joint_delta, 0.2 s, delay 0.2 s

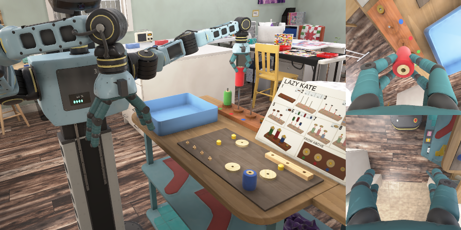R joints 120 13 -101 68 118 -97 -36, 508 -43 1154, 0 0 -100, 0 100 0, 112, tips 19 -66 131, 19 66 131, -19 66 131, -19 -66 131. L joints 70 115 -61 38 87 -103 -23, 35 791 1083, 0 0 -100, -61 -79 0, 22, tips 19 19 130, 19 -19 130, -19 -19 130, -19 20 130. Torso joints 704. Base. Camera 1049 -229 1408, -80 48 -37, 53 85 -5

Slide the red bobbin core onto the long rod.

L519500475508502510505485t500492497i500513495m500513496r500487496 B500500500
